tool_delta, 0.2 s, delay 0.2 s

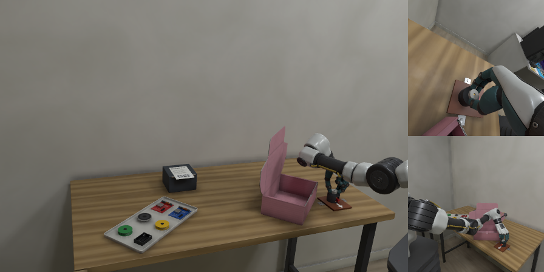R 550 655 1342, 0 100 0, 100 0 9, 17, tips 14 30 124, 24 62 125, 6 62 126, -10 43 56, -22 42 51. Base. Camera 1510, 1 32 95, 100 -4 0

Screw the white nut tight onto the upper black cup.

R501500500500500498502t500498500i500502500m500502500r499500500l500500500 B500500500
